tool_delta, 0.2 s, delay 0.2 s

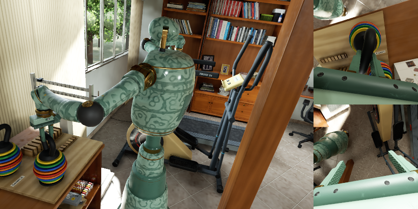R 214 388 1713, 0 100 0, 37 0 93, 110. L -442 586 794, 0 100 -2, -64 -1 -77, 24. Base. Camera 853, 5 41 91, 99 -12 0

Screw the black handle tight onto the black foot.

R501501500500500500500 L499498499500500597476 B500500500
